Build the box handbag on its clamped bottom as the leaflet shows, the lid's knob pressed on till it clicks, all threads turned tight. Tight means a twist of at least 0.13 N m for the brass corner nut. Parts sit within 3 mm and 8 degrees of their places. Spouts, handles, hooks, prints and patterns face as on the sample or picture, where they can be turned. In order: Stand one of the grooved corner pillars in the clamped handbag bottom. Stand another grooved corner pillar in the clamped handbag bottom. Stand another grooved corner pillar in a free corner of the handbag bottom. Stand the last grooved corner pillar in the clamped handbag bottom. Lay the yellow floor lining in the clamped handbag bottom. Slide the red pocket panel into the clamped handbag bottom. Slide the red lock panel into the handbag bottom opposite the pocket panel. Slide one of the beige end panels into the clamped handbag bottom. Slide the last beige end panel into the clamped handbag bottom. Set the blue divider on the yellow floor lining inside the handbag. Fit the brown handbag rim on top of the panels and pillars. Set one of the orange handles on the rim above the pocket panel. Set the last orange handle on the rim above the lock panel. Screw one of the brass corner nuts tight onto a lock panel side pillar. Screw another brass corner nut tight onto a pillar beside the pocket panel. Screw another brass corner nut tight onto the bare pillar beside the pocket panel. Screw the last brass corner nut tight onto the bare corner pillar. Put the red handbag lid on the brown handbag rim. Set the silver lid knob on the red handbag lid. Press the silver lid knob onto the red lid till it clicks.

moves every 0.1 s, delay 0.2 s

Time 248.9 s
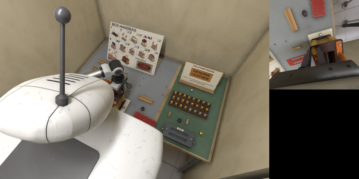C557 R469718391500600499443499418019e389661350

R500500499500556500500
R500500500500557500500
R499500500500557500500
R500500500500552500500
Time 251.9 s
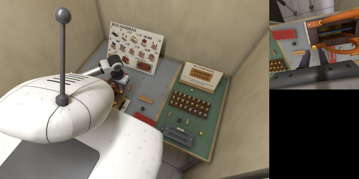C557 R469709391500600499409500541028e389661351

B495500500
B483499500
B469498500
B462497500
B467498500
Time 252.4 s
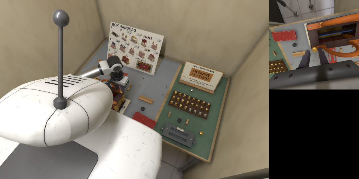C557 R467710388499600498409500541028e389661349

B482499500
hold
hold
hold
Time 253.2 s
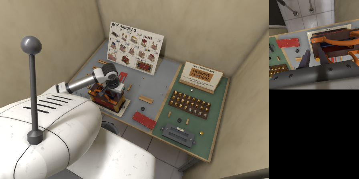C557 R463709377500600499409500541028e384661337

hold
hold
hold
R508502498500495500508
R517504494500490500500
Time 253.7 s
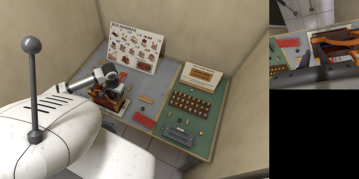C557 R463709377500600499409500541028e384661337

R531508490500482500500
R542510487500475500500
R551513483500470500500
R556514482500467500500
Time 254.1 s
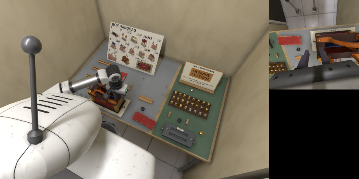C557 R472711374499600499403500523036e389659346

R558514481500465500500
R558514481500464500500
R558514481500465499500
R558514481499465499500
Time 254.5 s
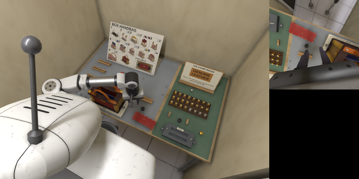C557 R491716368499600499401499483036e402656361

R558514481499465500500
R558514481500464500500e567504531
R558514480500464500500
R558514480500465499500
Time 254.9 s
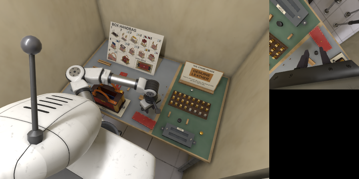C557 R515722360499600499421498439036e427654377

R557514481500465500500
R557514481500465500500
R558514481500465500500
R558514481500465499500e564513497
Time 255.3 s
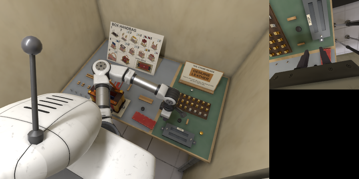C557 R541729350499600499466498406036e463657385

R557514482500464500500e561513493
R557514482500465500500e558512489
R555513482501466500500e556511485
R552513483501468500500
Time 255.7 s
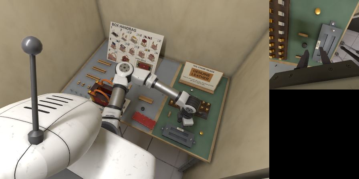C557 R564735342499600499515499401036e489662382

R545510486500472499500
R536509489500478499500
R525506493500484499500
R517504495500489500500
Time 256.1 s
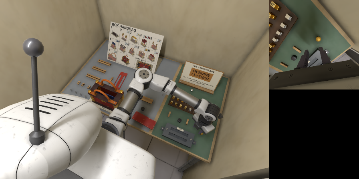C557 R584740335499600499554500416036e507666375

R508502498
hold
hold
hold
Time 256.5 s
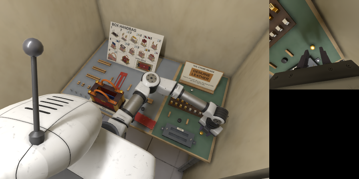C557 R590741333499600499564500424036e511667373

hold
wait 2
R499507502501500500500
R498514503
R498520503
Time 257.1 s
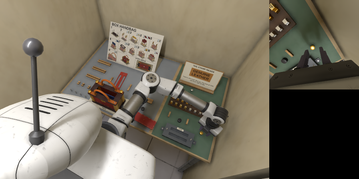C557 R590741334499600499564500423036e511667373

R498519502
R499516501
R500510500
R500505500
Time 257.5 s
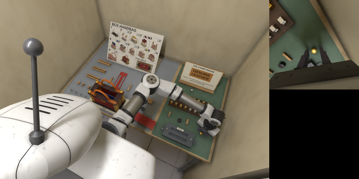C557 R589749335499600500564501423036e511670373

hold
hold
R500500500500500500464
hold
hold
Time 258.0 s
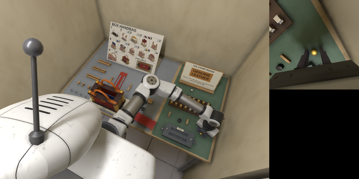C557 R589751335499600500564500423036e511671373

hold
hold
hold
hold
hold
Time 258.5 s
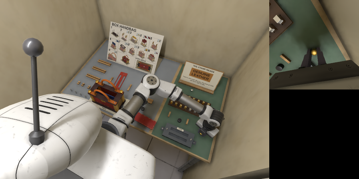C557 R589751335499600500564500423019e511671373

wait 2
R499489500
R497477501500498500500
R489468503500494500500
R478467506500488500500
R463473511500480500500
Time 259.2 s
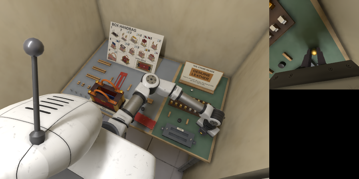C557 R589746335499600500565501424018e510669373

R451481514500474500500
R443486516500470500500e444489519
R440487516500469500500
R439487516500468501500
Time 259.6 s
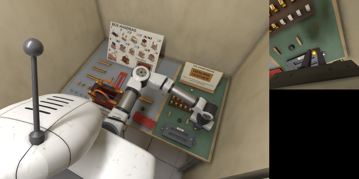C557 R575736339500600500582500443018e497662380

R439488517499468501500
R440487517499468501500
R440488517500468501500
R440487517500468501500
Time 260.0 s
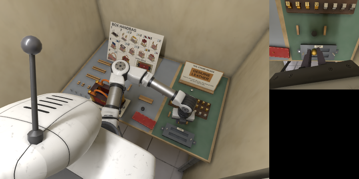C557 R551730346500600501599500484018e472656385

R440487517500468500500e429489484
R439487517500468500500e426492478
R439487517500468500500
R439487517500468500500
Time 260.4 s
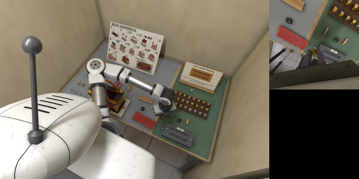C557 R524724354500600501594500534018e435650380

R440487517499468501500
R440487517499468501500
R440487517500468500500
R439487516500469500500
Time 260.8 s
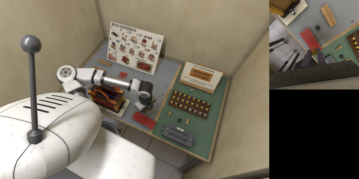C557 R502719360500600500573500568018e413647368

R440487516500469501500e455497440
R444488516500471501500
R451490514500474500500
R460493511500479500500
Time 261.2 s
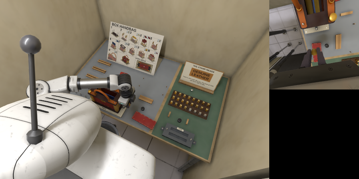C557 R478714367500600500536500593018e391645344

R470498508500484500500
R483506505500491501500
R492511503500496501500
R498509501
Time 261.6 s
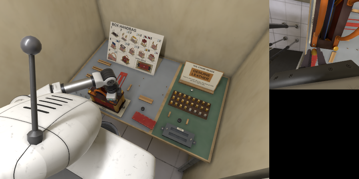C557 R460711372500600500504500600018e382644327

hold
hold
hold
hold
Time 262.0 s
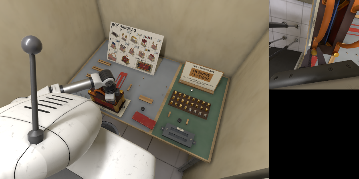C557 R459714372499600500502500600018e382645327

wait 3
R501504500500499500500
R502508499499499499500
R502510499
R500509500
R500506500
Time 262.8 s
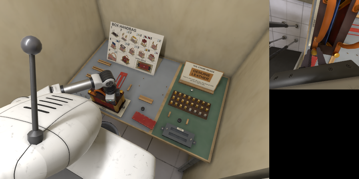C557 R459716372500600500502500600018e382646327

hold
hold
R500502500500522500500
R500502500501543500500
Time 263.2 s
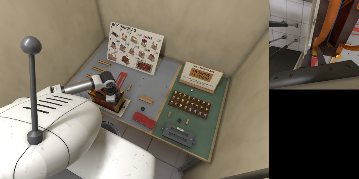C557 R459718372500600499502501600018e382647328

R500502500501555500500e498516502
R500502500501556500500
R500502500500557500500
R500502500500557500500
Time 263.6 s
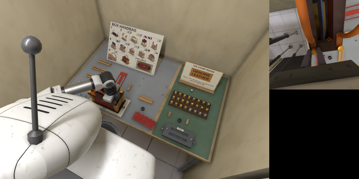C557 R459718372500600499547500588018e381650328

R500502499501557500500
R499502499501556500500
R499502499500556500500e498513500
R499502499500557500500
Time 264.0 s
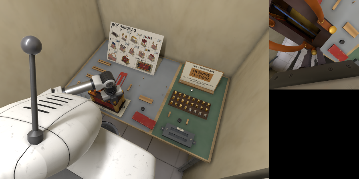C557 R459718372500600500598500519018e381655329

R499501499500557500500
R499501499500557500500
R499501499500556500500
R499501499500556500500
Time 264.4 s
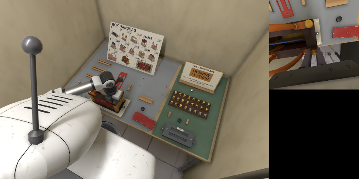C557 R459718372500600500588500452018e380658329

R499501499500557501500
R499501499500557501500
R499501500500557500500e500511501
R499501500500556500500
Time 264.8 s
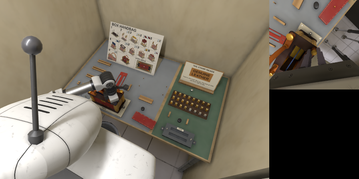C557 R460718372500600499528499404018e380661330

R499501500501556500500
R499501500501557500500
R499501500501557500500
R499501500500557501500
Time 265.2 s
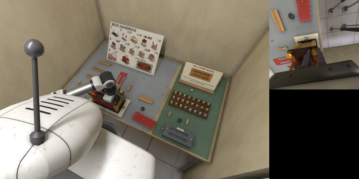C557 R460718372500600499443500418018e380666330

R499501500501556501500
R499501500501556500500
R499501500500557500500
R499501500500557500500
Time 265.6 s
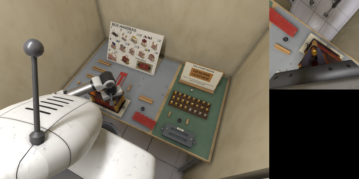C557 R459718372500600499404500473018e380667330

R499501500500556500500
R499501500500553500500
R499501500500535500500
hold
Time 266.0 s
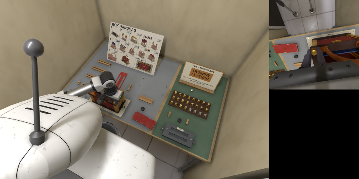C557 R459718372500600499413500549018e380670331

hold
hold
R500501500500497500510
R500500500500490500507
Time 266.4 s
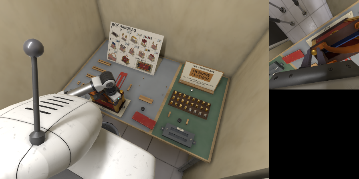C557 R459718372500600499432501573018e381671331

R500500500500472500500
R500500500500455500500
R500500500500447500500
R500500500500445500500
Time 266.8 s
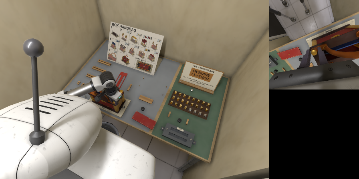C557 R459718372500600499410500544025e380669331

R500500500500444500500
R500500500500444500500
R500500500500445500500e501494500
R500500500499445500500
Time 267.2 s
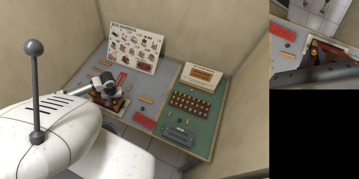C557 R459718372500600500405500468025e380666330

R500500500499444500500
R500499500500444500500
R500500500500444500500
R500500500500445500500e501494500
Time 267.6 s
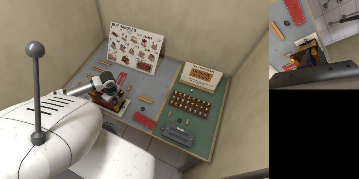C557 R459718372500600499455499411025e380662330

R500500500500445500500
R500500500500444500500
R500500500500444500500
R500500500500444500500
